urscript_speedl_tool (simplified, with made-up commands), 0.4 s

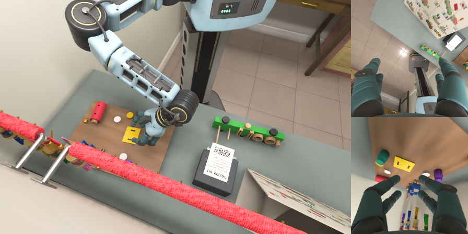R -105 578 281, -62 79 5, 15 18 -97, 35, tips 19 -26 132, 19 26 131, -19 26 132, -19 -26 131. L 522 201 285, 0 100 0, -97 0 -24, 112, tips 19 66 131, 19 -66 131, -19 -66 131, -19 66 131. Base. Camera 1463, 2 86 51, 100 -3 0

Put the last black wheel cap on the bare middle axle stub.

right: speedl(in_tool([-0.117, 0.106, 0.144, 0.12, -0.29, 0.52]), a=5)
right: rq_move(174)
right: set_thumb([0.000, 0.000, 0.000])
right: set_index([0.000, 0.000, 0.000])
right: set_middle([0.000, 0.000, 0.000])
right: set_ring([0.000, 0.000, 0.000])
left: speedl(in_tool([0.000, 0.001, 0.000, 0.00, 0.00, 0.00]), a=5)
left: rq_move(0)
left: set_thumb([0.000, 0.000, 0.000])
left: set_index([0.000, 0.000, 0.000])
left: set_middle([0.000, 0.000, 0.000])
left: set_ring([0.000, 0.000, 0.000])
set_base([0.000, 0.000, 0.000])
